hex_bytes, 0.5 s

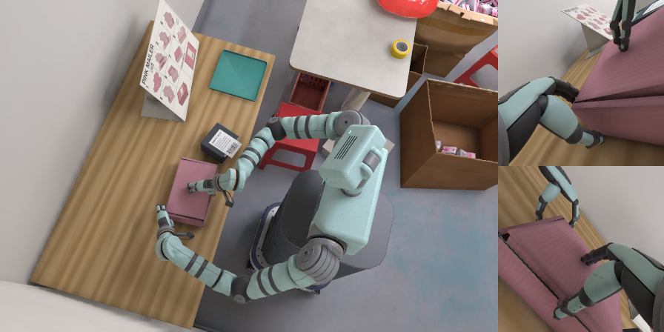R -58 1493 445, -12 99 2, -99 -12 11, 81, tips 13 -7 104, 17 88 105, 3 91 105. L -185 1524 358, 5 94 34, 50 27 -82, 60, tips 13 -3 104, 18 -76 105, 3 -75 105. Base. Camera 2380, 8 93 35, 100 -8 0

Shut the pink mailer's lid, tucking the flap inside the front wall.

7FF7F886580E81780701F8008008008017F28018097E480F8008008008008008003FF800800800800800800800800800800800800
